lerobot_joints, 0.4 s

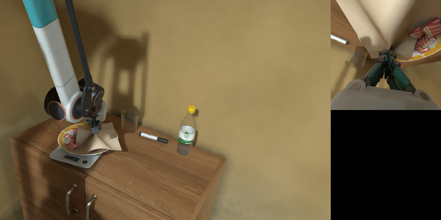R joints 37 51 161 16 58 -29, 606 -365 100, 56 -13 -82, 23 97 0, 1. Torso joints 200. Camera -305 -297 659, 83 -32 -46, -30 -95 12
{"j1.pos": 37.4, "j2.pos": 50.6, "j3.pos": 161.3, "j4.pos": 16.0, "j5.pos": 58.2, "j6.pos": -28.5, "grip.pos": 1, "t1.pos": 200.0}

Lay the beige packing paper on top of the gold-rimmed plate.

{"j1.pos": 37.6, "j2.pos": 49.5, "j3.pos": 160.4, "j4.pos": 16.1, "j5.pos": 58.3, "j6.pos": -28.7, "grip.pos": 0, "t1.pos": 200.0}
